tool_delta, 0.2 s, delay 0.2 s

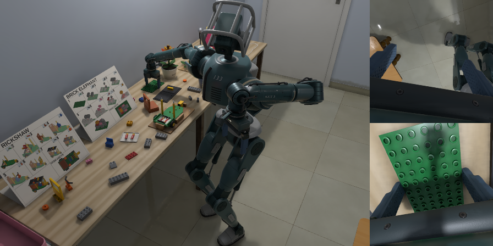R -249 1182 2104, 0 100 1, 86 0 -51, 95. L 169 795 975, 0 100 0, -46 0 89, 110. Base. Camera 1194, -1 59 81, 100 2 0

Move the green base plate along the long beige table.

R499500465500500500491 L500500500 B500500500
